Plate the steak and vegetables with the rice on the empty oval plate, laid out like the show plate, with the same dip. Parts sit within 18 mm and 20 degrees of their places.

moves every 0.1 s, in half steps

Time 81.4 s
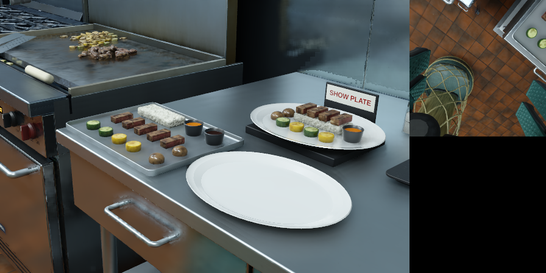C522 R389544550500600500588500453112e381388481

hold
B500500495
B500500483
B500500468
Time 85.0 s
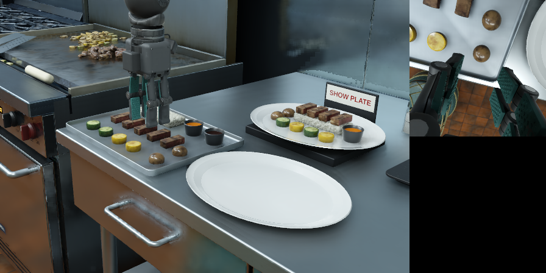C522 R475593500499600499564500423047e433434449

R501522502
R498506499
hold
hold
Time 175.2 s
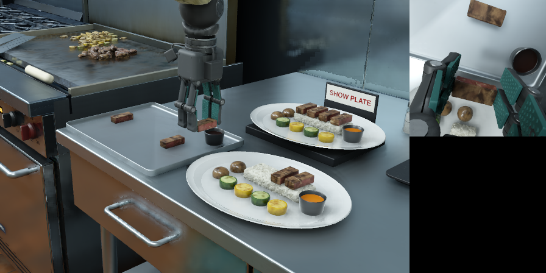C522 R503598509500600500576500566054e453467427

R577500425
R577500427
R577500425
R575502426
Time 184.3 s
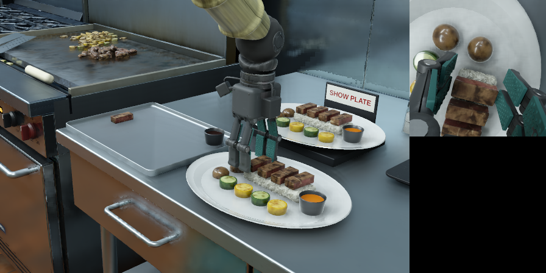C522 R527608486500600500576500565062e458481416

hold
R498478501
R496454499
R485430494
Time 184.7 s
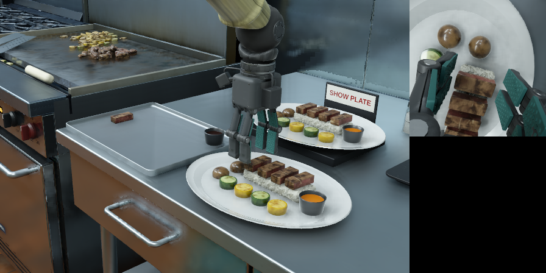C522 R526602486500600500576500565062e457478415

R469418486500500500540
R449418481500500500540e487422447
R435426473500498500540e485424438
R426440466499498502523e482428442
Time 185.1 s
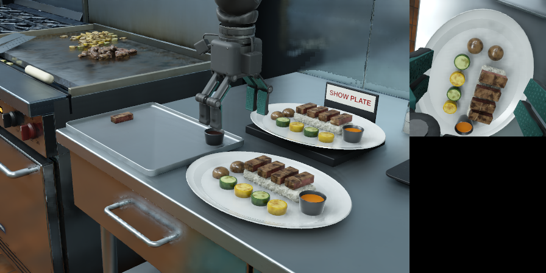C522 R515585481501600501576499566111e454461404

R420448465498500501500e478430443
R414458463
R416466464
R431476472499500502500
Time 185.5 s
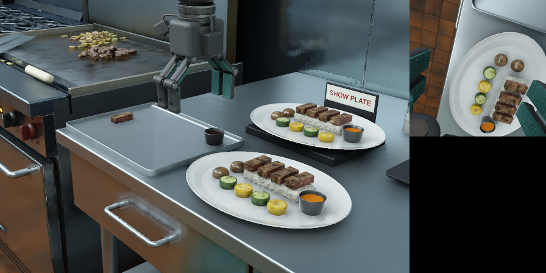C522 R497576473501600500576499565112e449446392

R450484479
R474492489
hold
hold
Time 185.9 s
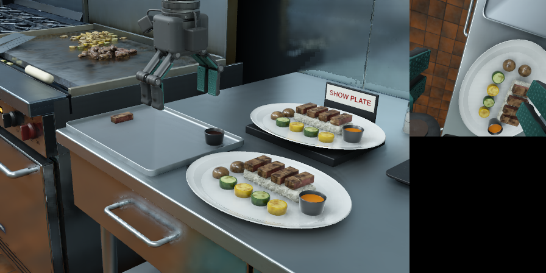C522 R492575471500600500576500565112e447442388

hold
hold
hold
hold
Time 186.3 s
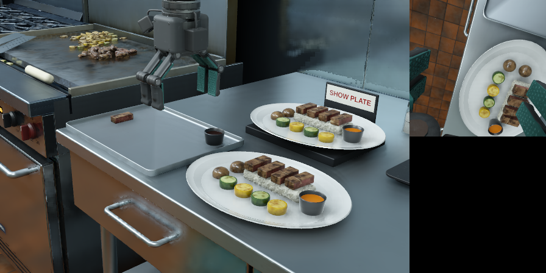C522 R492575471500600500576500565112e447442389

hold
hold
hold
hold
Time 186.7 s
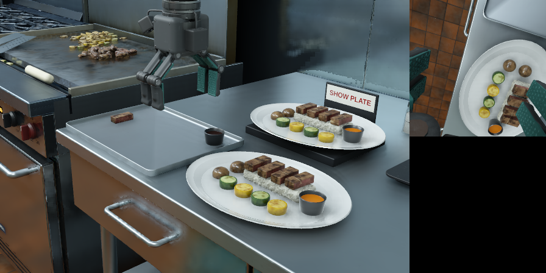C522 R492575471500600500576500565112e447442389

hold
hold
hold
hold
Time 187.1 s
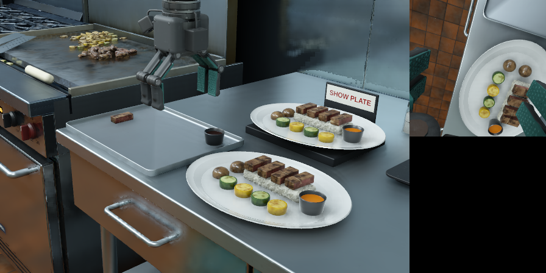C522 R492575471500600500576500565112e447442389

done
